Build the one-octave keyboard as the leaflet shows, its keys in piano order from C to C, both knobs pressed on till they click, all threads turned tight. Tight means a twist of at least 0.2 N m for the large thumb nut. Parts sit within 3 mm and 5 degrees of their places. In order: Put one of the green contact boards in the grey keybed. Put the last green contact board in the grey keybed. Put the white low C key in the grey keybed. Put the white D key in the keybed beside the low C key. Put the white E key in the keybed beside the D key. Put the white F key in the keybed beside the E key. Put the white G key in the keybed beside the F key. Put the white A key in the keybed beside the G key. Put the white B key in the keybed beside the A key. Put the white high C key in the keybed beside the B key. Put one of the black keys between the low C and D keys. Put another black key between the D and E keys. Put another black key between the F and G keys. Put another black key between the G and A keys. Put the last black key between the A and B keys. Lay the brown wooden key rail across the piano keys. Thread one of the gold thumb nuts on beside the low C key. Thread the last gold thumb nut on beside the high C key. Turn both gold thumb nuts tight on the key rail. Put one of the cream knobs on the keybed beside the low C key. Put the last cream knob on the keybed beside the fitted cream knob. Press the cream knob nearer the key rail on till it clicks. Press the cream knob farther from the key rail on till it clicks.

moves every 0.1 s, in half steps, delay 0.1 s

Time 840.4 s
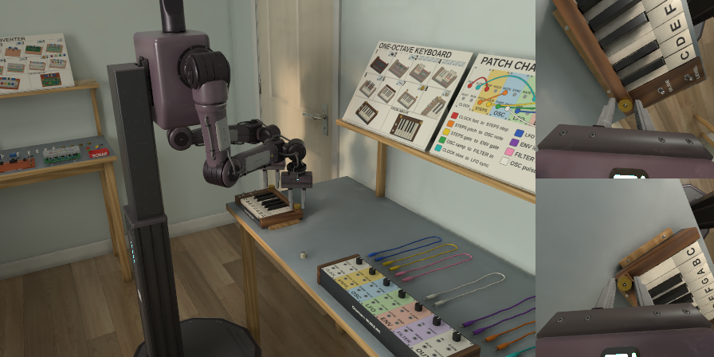C522 R517691652500600500400500508033e458631594 L495691700500600500401500515034e410631690

R498492499 L497492501
R498480499 L498480499
R502472492500498500500 L492472498500498500504
R504466482500494500500 L479470501500494500500
R512470466500488500505 L459478507500484500500
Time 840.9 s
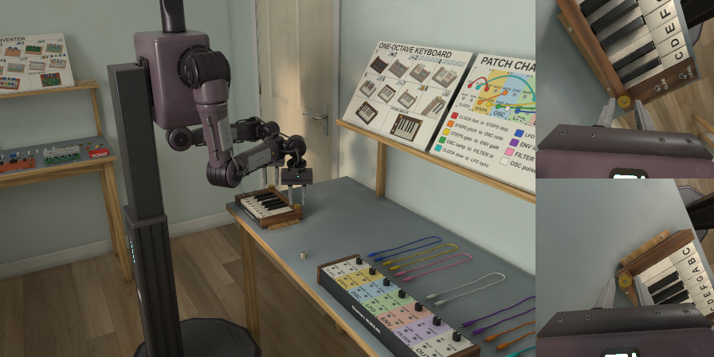C522 R518687651500600500400500507033e461631591 L494687700500600500401500513034e410631687

R520484445500478500500 L432496511500472500500
R526496424500468500500 L417508515502468501500
R532496407500460500500 L417510515502468501500
R539496397500456500500 L434508512500472500500
R541498393500456500500 L456504508500482500500
